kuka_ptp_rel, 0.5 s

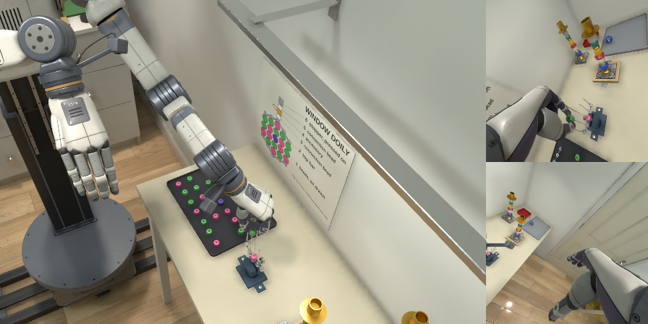R joints 102 2 -81 73 -116 90 -111, 618 91 494, 0 0 -100, 100 0 0, 96, tips 15 -12 123, 21 106 124, 4 106 125, -13 107 122, -28 104 102. L joints 39 20 -13 70 -3 -81 48, 681 387 184, 0 0 -100, -70 -72 0, 5, tips 15 -33 124, 16 -60 125, 6 -45 63, -10 -42 56, -22 -42 51. Torso joints 846. Camera 1181 33 1095, -57 35 -74, 47 88 6

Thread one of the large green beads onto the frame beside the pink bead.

L: PTP_REL {A1 -1.25, A2 -0.61, A3 -0.22, A4 -2.62, A5 -0.78, A6 3.56, A7 1.15}
L: GRIP(0.0)
